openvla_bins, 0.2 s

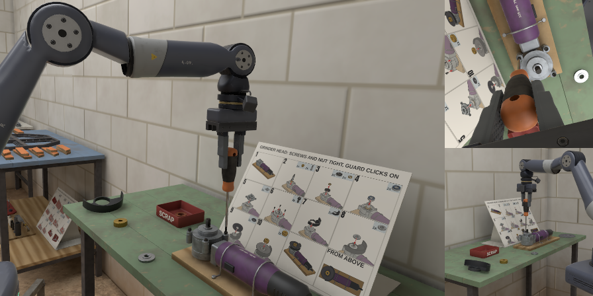R 18 32 763, -4 98 17, -78 8 -63, 31. Camera 411, 6 -98 -17

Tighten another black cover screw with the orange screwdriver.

127 128 128 124 217 145 0
